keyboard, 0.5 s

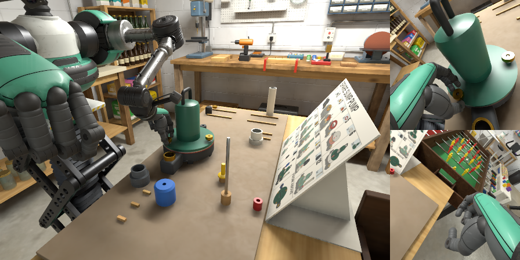R -147 130 203, 0 100 1, 94 0 -35, 14, tips 18 26 107, 17 68 108, 7 43 74, -10 41 66, -22 39 60. L -101 343 656, 17 98 7, -9 9 -99, 27, tips 15 -25 124, 24 -68 125, 6 -66 125, -10 -40 62, -21 -39 56. Base. Camera 1254, -1 43 90, 100 3 0

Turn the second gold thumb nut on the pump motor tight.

L> a2 k1 q58 x12 thumb 0 -8 1 index 0 7 0 middle 0 5 0 ring 0 0 3 little 0 0 3
